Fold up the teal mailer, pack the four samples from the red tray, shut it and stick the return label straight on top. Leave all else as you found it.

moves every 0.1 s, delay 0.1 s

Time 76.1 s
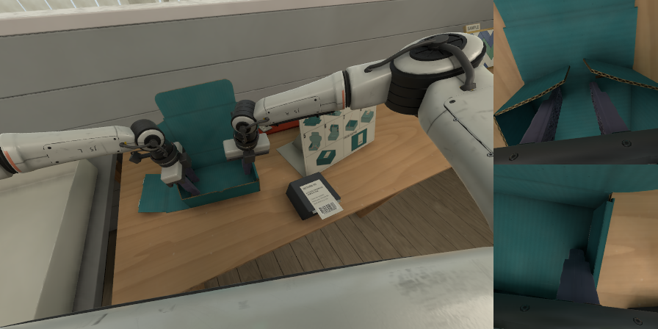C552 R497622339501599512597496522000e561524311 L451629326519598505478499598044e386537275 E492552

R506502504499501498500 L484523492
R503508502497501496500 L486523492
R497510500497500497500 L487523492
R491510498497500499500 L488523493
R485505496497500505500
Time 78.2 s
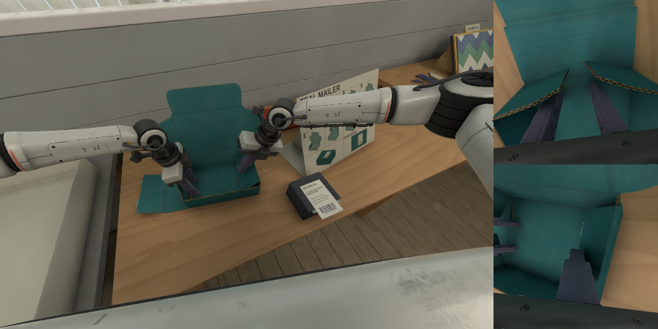C552 R493618338463593504590535525000e582531308 L449629326515599504478500597044e387537276 E492552

R516506509504503481500e475482507
R514507508504503480500e469483507
R512507507504502481500e468488506
R512507507504502483500
R511506506503502488500
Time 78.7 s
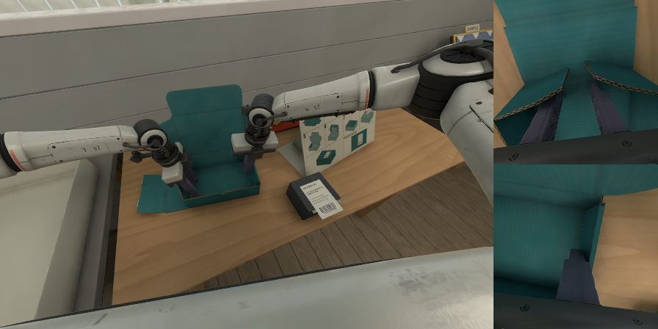C552 R498620340495599511597503522000e567524311 L450630326516599504478500597044e387537276 E492552

hold
hold
hold
hold
hold
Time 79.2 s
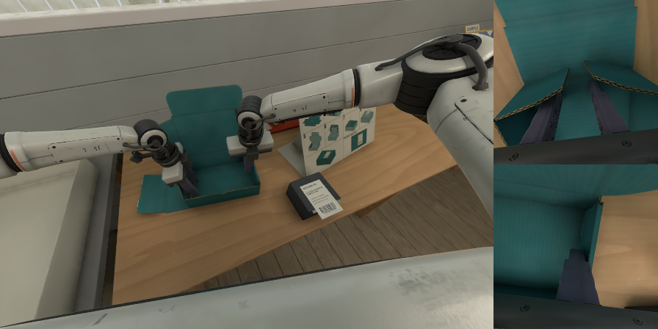C552 R498620340498599512598499522000e565524311 L450630326516599504477500597044e387537276 E492552

R509504506 L491522493
R510503506 L490523493
L489523493
hold
hold
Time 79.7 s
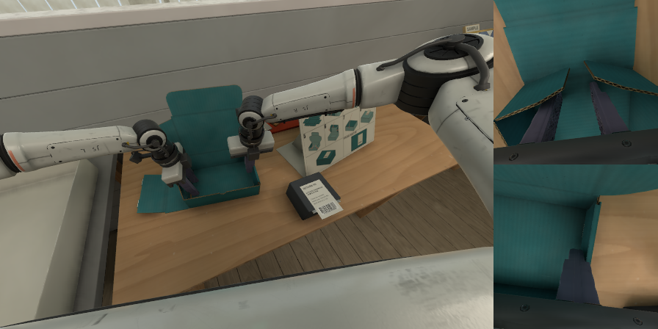C552 R499620340498599512598499522000e566524311 L450629326517599504477500597044e387537276 E492552

hold
R509507505
R510512505501501497500
R510516504
R511520504
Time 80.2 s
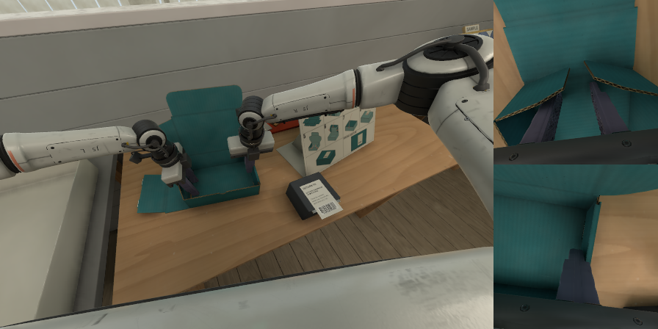C552 R499621340498599512598499522000e565524312 L450630327517598505477499597044e387538276 E492552

R512523503500501497500
R513525503
R513526503
hold
hold
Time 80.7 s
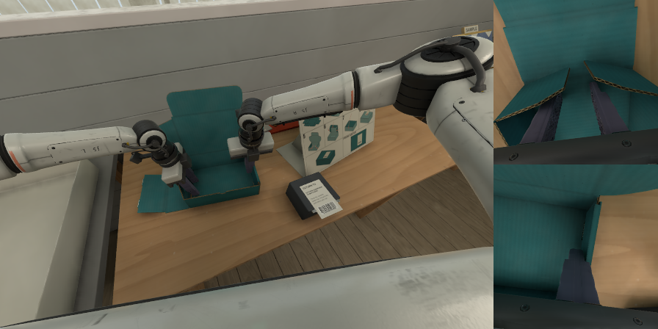C552 R499622341499599513598498522000e565525312 L450630327517598505477499597044e387538276 E492552

hold
R508518503499500498500 L491517494
R504513503498500499500 L493512495
R499509503498500501500 L496506495
R495506503499500502500 L498499496
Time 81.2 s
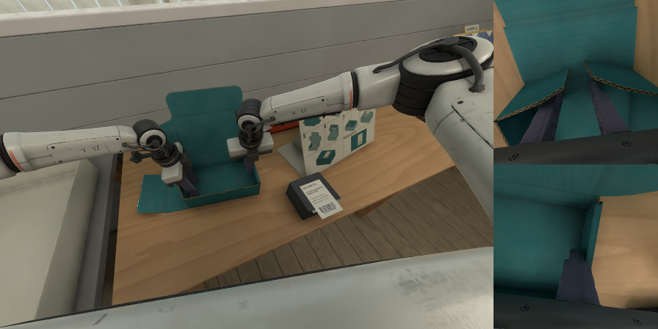C552 R498621340498599512597499522000e565525311 L449629325515599503477500597044e387537276 E492552

R494510500499500503500 L501492499
R494517495499500505500 L503482502
R498525494499500504500 L501468503500500502500
R501532493 L498459503499500503500
R502538493 L495460503499500503500
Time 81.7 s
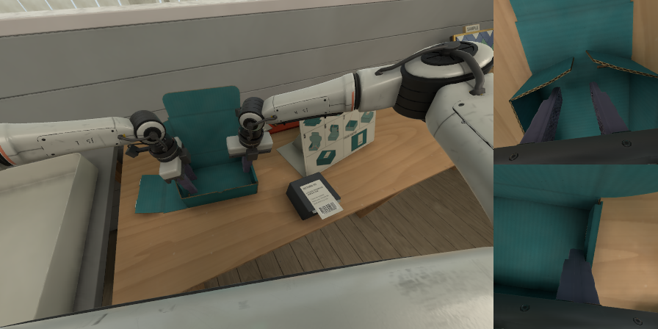C552 R495622341492599512597505523000e566527312 L450618325512599503478500597044e387531276 E492552

R503534498 L492467503499500503500
R502516499 L486477499499500502500
R503518498 L479489498499500502500
L472499498
L471506497499500501500
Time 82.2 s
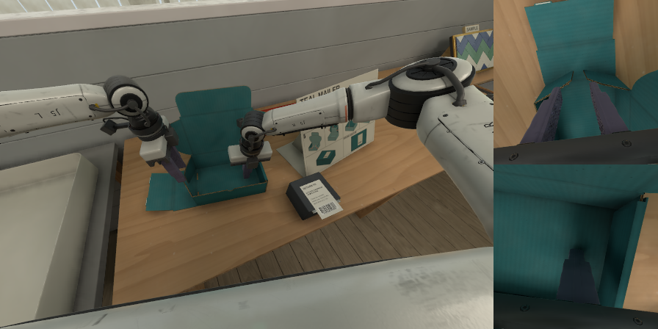C552 R496630339492599512597505523000e566531312 L442605325508600502478499597044e382525271 E492552

L477516497
L486523499499500501500
L495526501
L503525503e505508506
L511519505e509503509
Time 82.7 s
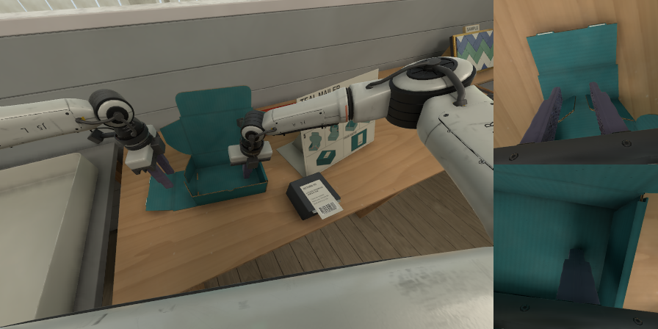C552 R496630339492599512597505523000e566531312 L434614323507600501478500597044e380530269 E492552

L519511506
L522505507
L524502507
L523501507
L521501506
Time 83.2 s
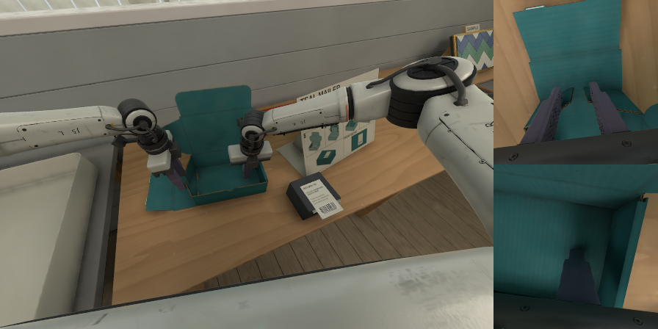C552 R496630339492599512597505523000e566530312 L446618326506600501478500597044e388531277 E492552

L513502504
hold
hold
hold
hold
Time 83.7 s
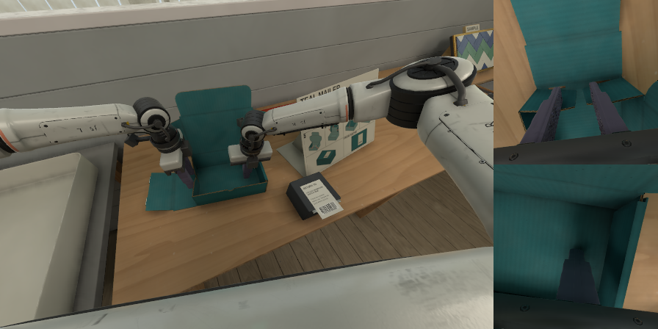C552 R496630339492599512597505523000e566530312 L449618327507600502478500597044e390531279 E492552

hold
L499502503
L499503504
hold
hold
R498518497 L503502503500500499540
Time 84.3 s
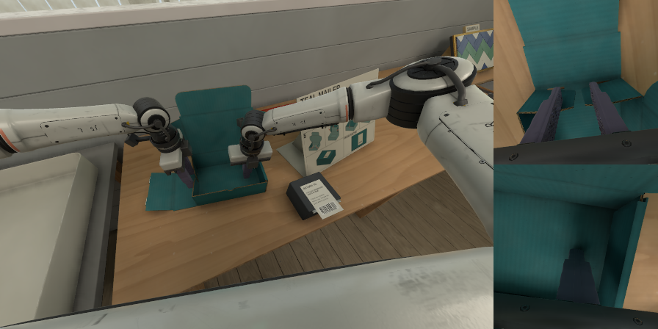C552 R496630339492599512597505523000e566530312 L449618327507600501478500597044e390531279 E492552

R493517495 L506502504500500497540
R489517494 L507503504500500497540
R488517494 L506503504501500497540
R490516494 L507503504501500497540
R493516494 L506502504501500497520
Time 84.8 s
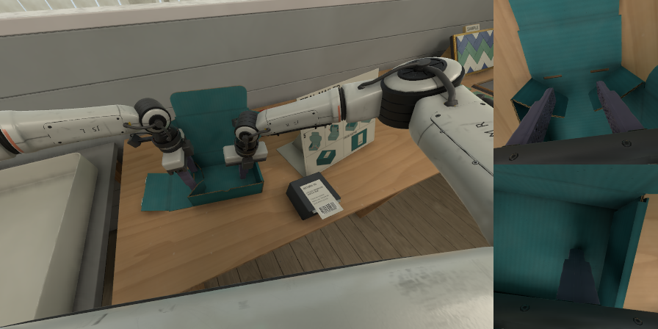C552 R491630338493599512597505523000e561531312 L452619329511599503478500597084e390532279 E492552

R496516495 L507502505500500497500
L506503504500500497500
L504503503
hold
hold
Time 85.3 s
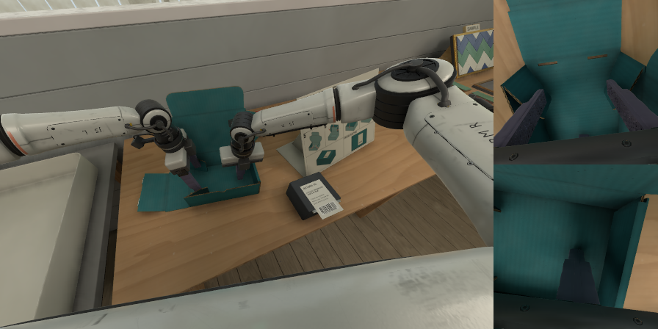C552 R490630338493599512597504522000e560531312 L454619330515599503478500597096e391534279 E492552

hold
L502501503500500500515
L504501504
hold
hold
hold
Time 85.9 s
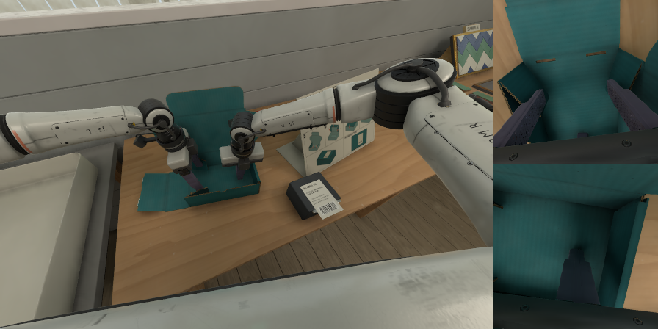C552 R490629338493599512597505522000e560531312 L456619331515599504478500597111e392534280 E492552

hold
L495502500
L489502499499501501500
L481502497499501502500
R501516497 L475501496499500503500
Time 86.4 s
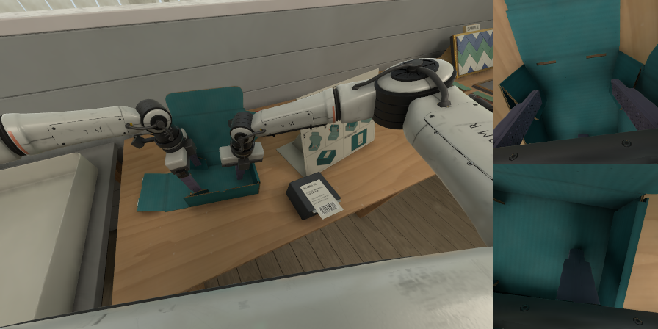C552 R490630338492599512597505523000e560531312 L452620330514599503478500598111e389533278 E492552

L472500495499500504500
L472499495499500504500
L473497496499504504500
L473494496499509505500
L473491495499513505500
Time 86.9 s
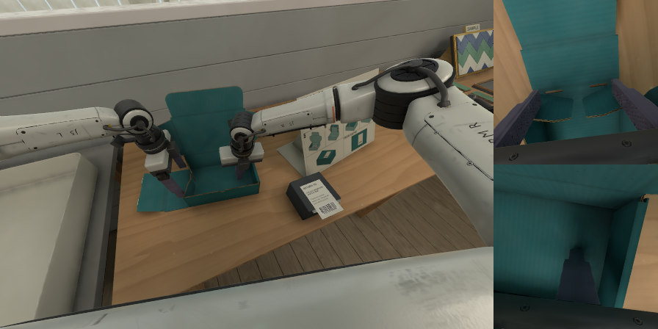C552 R490630338492599512597505522000e560531312 L438618327507600502483500598111e383531272 E492552

L474489495499515504500
L476489497499515504500e492490491
L480491497499514503500e495490494
L489496499499508502500e496494495
L496500500
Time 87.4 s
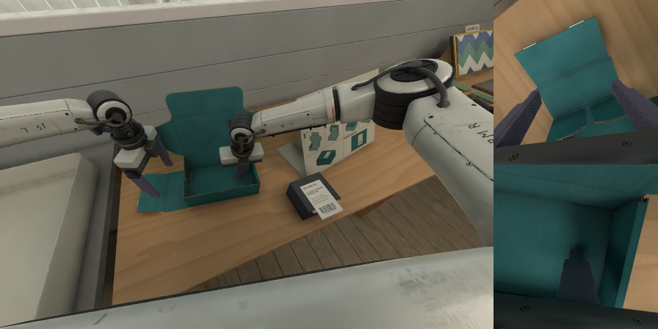C552 R490630338492599512597505523000e560531312 L425612324501600500509500600111e379527267 E492552

hold
L500501502500500500500
L499502502500501500460
L492502500500507501460
L484501498501513502460
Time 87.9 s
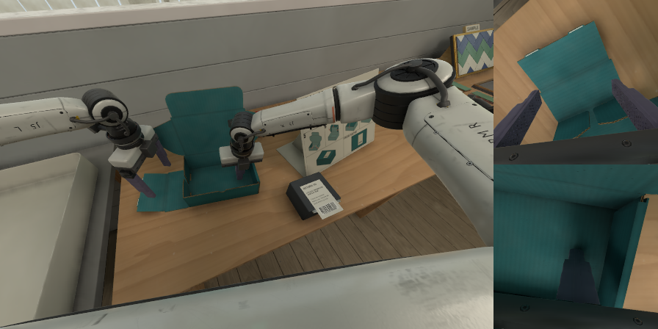C552 R490630338492599512597505523000e560531312 L423612323499600500514500599111e378527267 E492552

L481501497501517503500
L480501497501518503460
L479501497501518503460
L479502497501518503460
L480502497500518503460
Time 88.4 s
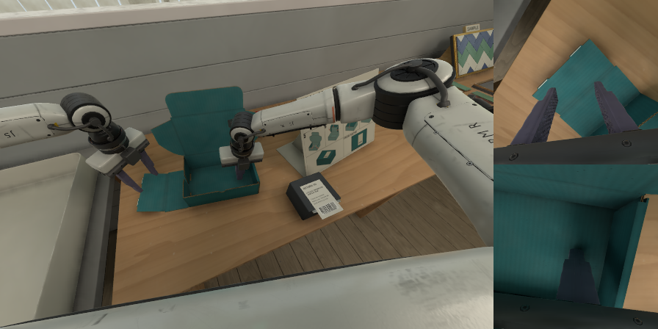C552 R490630338492599512597505523000e560531312 L413612321495600504546499589037e373527260 E492552

L481503498500518503463
L483505497501518502500
L484507497501518502500
L485509497500518502500
L487512498500519501500
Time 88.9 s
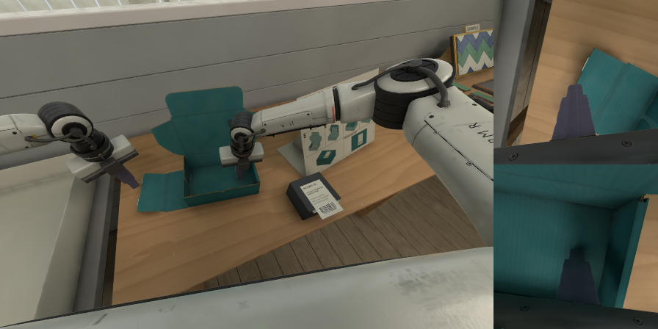C552 R490630338492599512597505523000e560531312 L403614319493599508574500568000e369528253 E492552

L489515498500519500500
L490518498501517501500
L492525499501512501500e498506497
L497529500500507500500e501506502
L503523502501504498500
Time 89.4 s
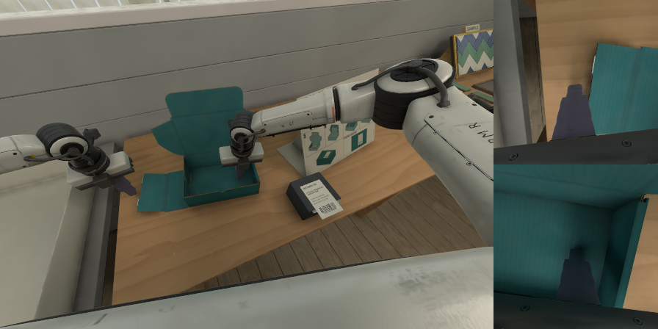C552 R490630338492599512597505523000e560531312 L399626317494599511589500546000e368531250 E492552

L509513503502502496500
L515500505504501491500
L521489506506501486500
L528486508508502484500
L535489509508503483500
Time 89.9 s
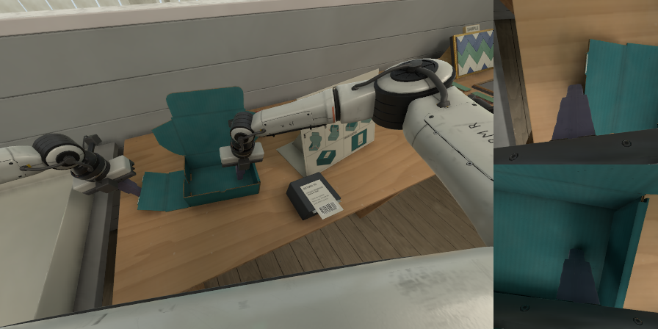C552 R491630338493599512597504522000e561531312 L406624319512597520589480542000e365533244 E492552

L539494510508503482500
L534495510508502484500
L530486508506502487500
L531477508504502491500
L537475510503506493500
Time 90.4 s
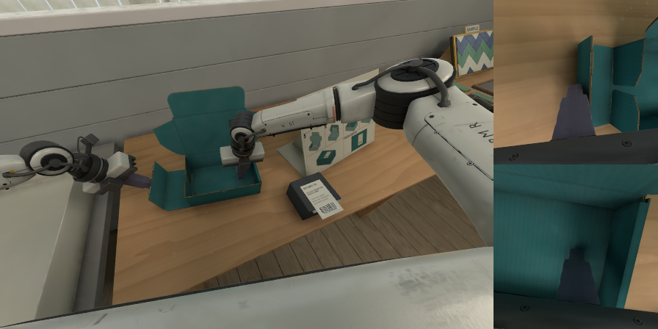C552 R491630338493599512597504523000e560531312 L424617323537588530582454534000e364534241 E492552

L533479510502510496500e506493518
L532485510500513500500e510493526
L532491510498514504500e514494533
L532495510498510506500
L530498509498506507500
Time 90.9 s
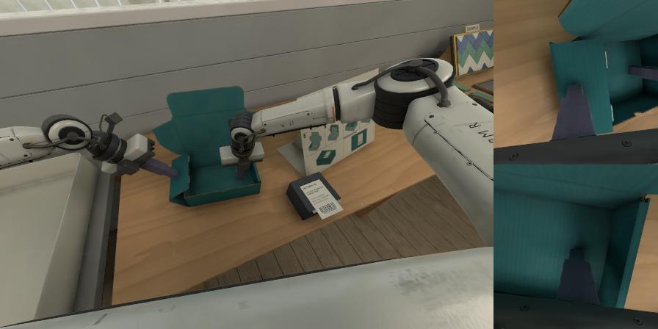C552 R490629338493599512597504522000e560531312 L441608327540589522588456517000e370531255 E492552

L528501508
L526505508
L520514507
L515524505
L510529504
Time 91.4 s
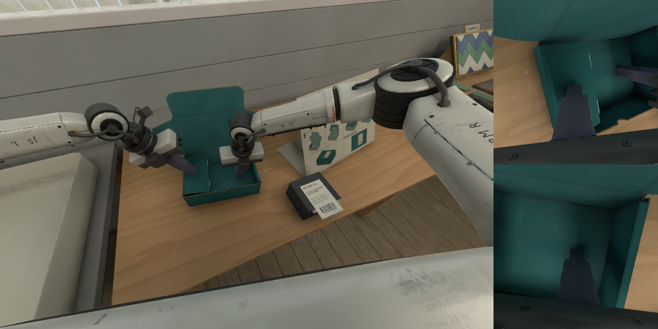C552 R490629338493599512597504522000e560531312 L454612331538590520590459515000e377532266 E492552

L505528503
L501518502
L500507501500500501500
hold
L499502501
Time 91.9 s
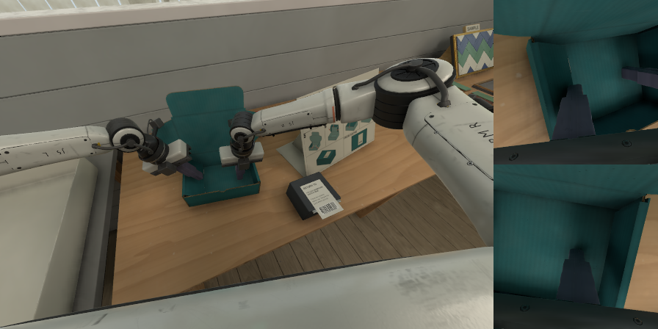C552 R490629338492599512597505522000e560531312 L456618331537591520590460515000e379535268 E492552

L497502501
L490500501498499504500
R502516497 L484498501497499508500
R505517498 L483500502497499513500
R507517498 L485504502497498516500
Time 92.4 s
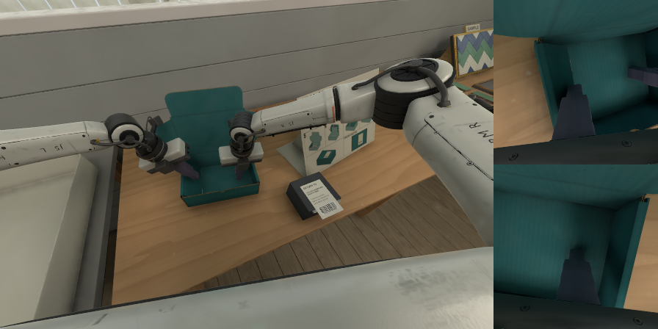C552 R489629338491599512597506523000e561531312 L451618330524596517595473517000e381532270 E492552

R509518498 L487505502496498517500e519486519
R511519499 L488506502496498517500e522487520
R512519499 L489505502497498517500
R513519499 L487506501497498516500
L487506501498498511500
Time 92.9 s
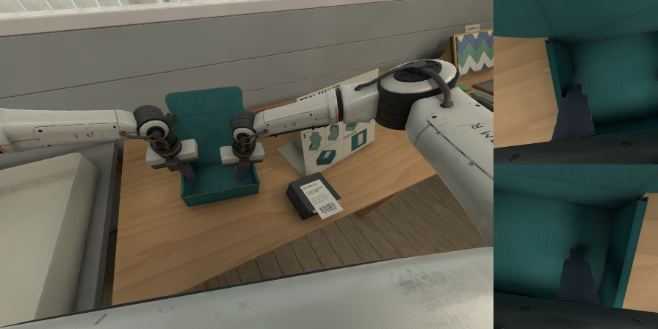C552 R489629338489599512597508523000e562531312 L448620330500599512598498520000e392527280 E492552

hold
hold
L490505502
hold
hold
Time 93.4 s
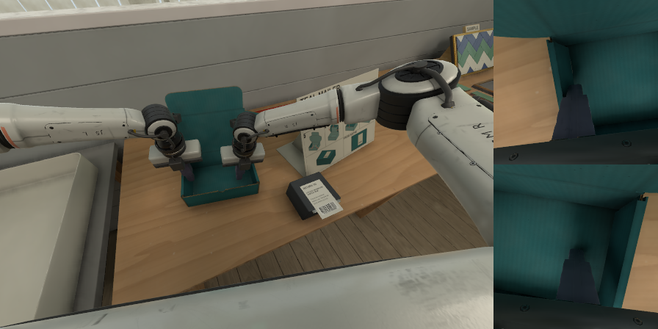C552 R489630338489599512597509523000e562532312 L447620330497599512598500521000e393526280 E492552

hold
hold
R514520499 L489504502
L487503501
hold
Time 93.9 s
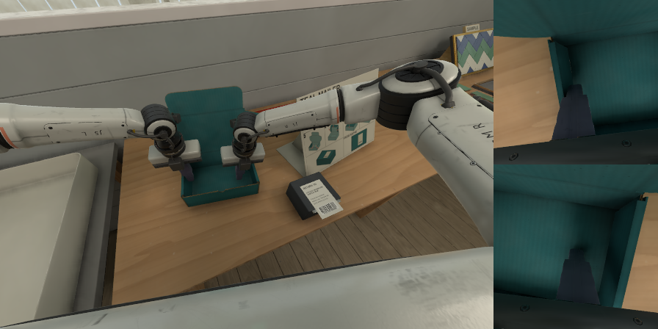C552 R489629338488599512597509523000e562532312 L447620330498599512598500521000e392526280 E492552

hold
hold
R515521500 L488502501499499505500
R515522500 L487501501499498507500
L488501501
R515522500499500495500 L489501501499499505500
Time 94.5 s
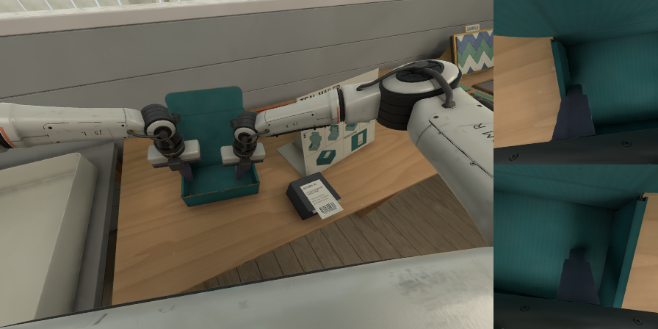C552 R489629338488599511597509523000e562532312 L446620330495599511598503521000e393526281 E492552

hold
hold
L489506501500499502500
L489511500
L488515499499499502500
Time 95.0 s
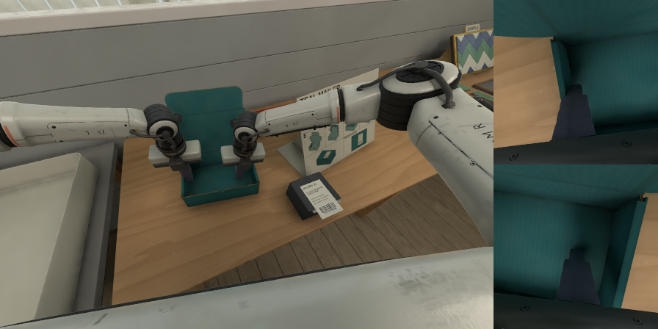C552 R489630338488599511597509523000e562532312 L446620330495599512598503521000e393526281 E492552

L488519499499499502500
L487523498
L486524497
L486523496498499502500
hold
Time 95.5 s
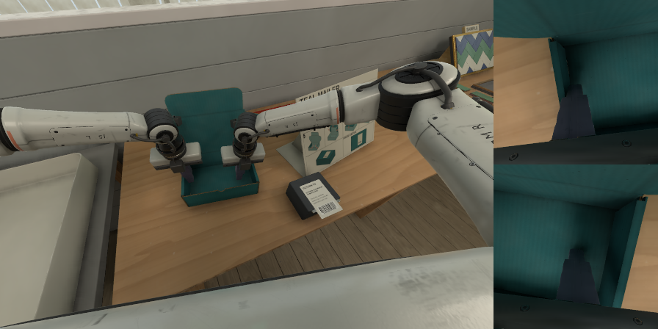C552 R489630338488599512597510523000e562532312 L446622330495599513598502521000e393528281 E492552

L486522496
hold
hold
R512519500 L488519499
R508516501 L489517501
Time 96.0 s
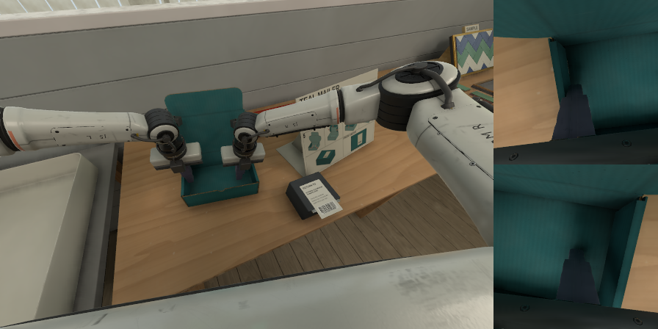C552 R489630338488599512597509523000e562532312 L446622330495599512598503522000e393527281 E492552

R503513499 L489513499499498501500
R497510496499498496500e487499501 L488510494499496501500
R491509491500494497500 L485509485499493501500e489499492
R486509486500490498500 L483508475499490501500
R482509484499488498500 L482509469499488501500
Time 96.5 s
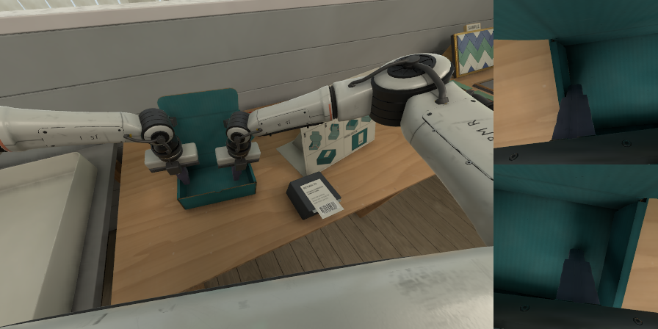C552 R484629335490599511595506531000e557530312 L442621324493599511595504530000e389526278 E492552

R480509483499488499500 L482509465499487500500
R479509483500488499500 L483510464500487500500
R479509483500487499500 L484510465500488500500
R481508485499488500500 L486509469499489500500
R484508487499491500500 L489508474499490499500
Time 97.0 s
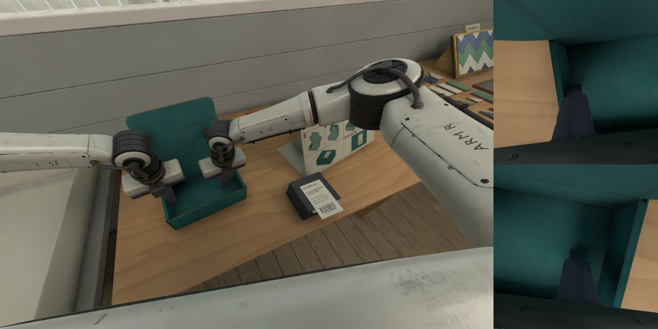C552 R473629326489599508586505551000e548532311 L434621307490599509586504550000e380526268 E492552

R490507491500494500500 L493506483499493499500
R494506494500496500500 L497503490500496500500
R498500498 L503497496501498499500
R500492500 L508488499502500497500
R500479501 L508480499502500496500e494489492
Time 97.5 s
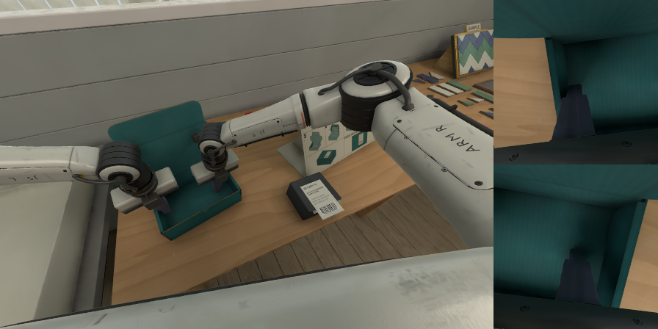C552 R470628323489599507583505556000e546531310 L435619301492599509583502556000e377525264 E492552

R501468500499500499500 L506474497501500495500e492486488
R502460500 L503469497501501495500
R502457500498500499500 L501469497501501495500
R502463499498500499500 L501478497500500496500
R502473499 L501490499
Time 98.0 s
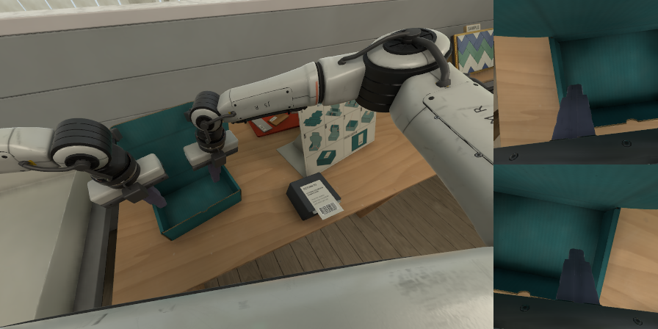C552 R471608323490599505583505556000e549520310 L436605300501599511583493555000e372520256 E492552

R501486500 L500498500
hold
hold
R500501500
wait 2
R501500499 L500500499
R501500498
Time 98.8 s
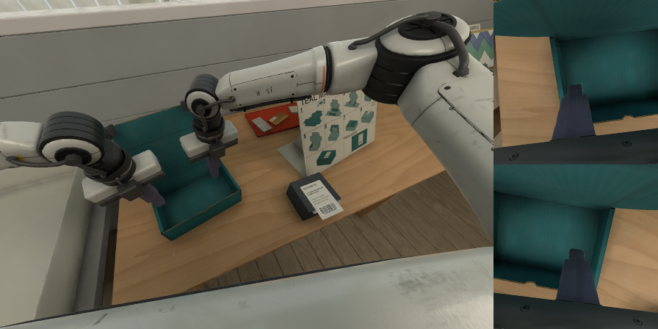C552 R471604323491599505583505556000e550518310 L436604299501599511583493556000e372519256 E492552

L500500499
R500500500
hold
hold
R513498498499506499540 L489491493498502500540
R527496496498513498540 L477481487496503500540
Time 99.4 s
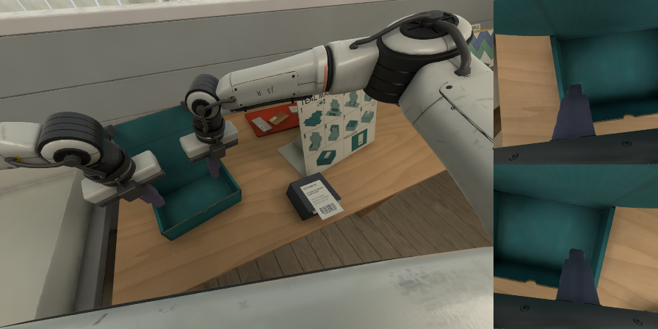C552 R472604323491599504583505555000e552518310 L436604298501599510583494555000e371519254 E492552

R534495494498517498540 L470474482494504501540
R536495493498518499540 L467474481493504501540
R537495494498518499540 L475480486495503501540
R537495493498518498540 L486489492497501501540
R537495493497519497540e527489493 L494496496498501501533
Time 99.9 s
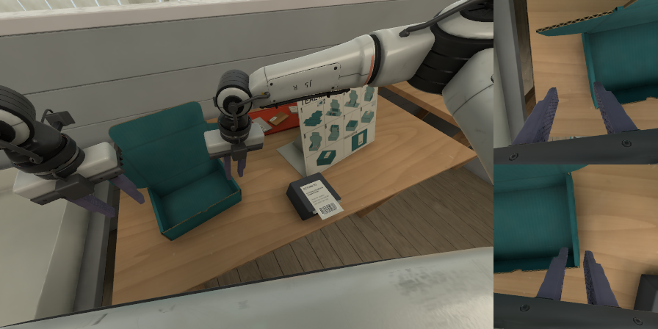C552 R491601320494600504597504525047e569513309 L421592290501600502586499550078e365519239 E492552

R537495494497519498523 L498499499
R537495494498518498500
R538496493498518498500
R538496492498518498500
R538497491498518499500
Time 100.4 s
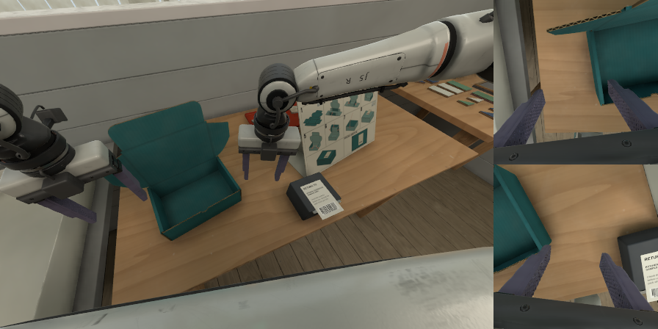C552 R512598316498600501599502490078e586510303 L420591290500600500587500550100e365519239 E492552

R538497491499518499500
R539497491499518499500e533497480
R540498490499518499500e533498477
R541499489499519499500
R541499489500519499500
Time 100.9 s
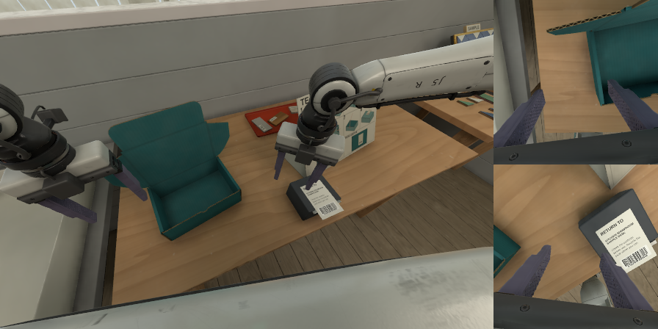C552 R536596310499600500588500452078e606510290 L420591290500600500587500550100e365519239 E492552

R540498489500518499500
R536499489500516500500
R530500491499513500500
R517500495499507499500
R505499499
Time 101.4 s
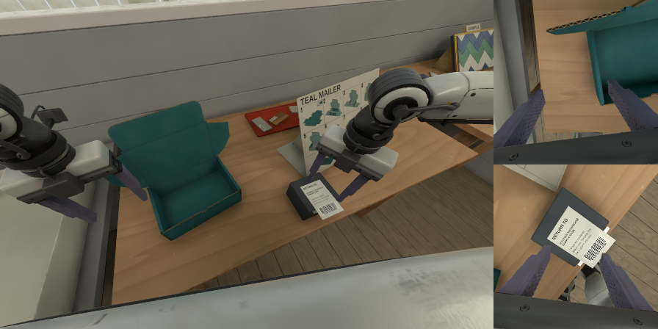C552 R552596305499600500573501431078e621516275 L420591290500600500587500550100e365519239 E492552

R500500500500500499500
hold
hold
hold
hold
L499499500
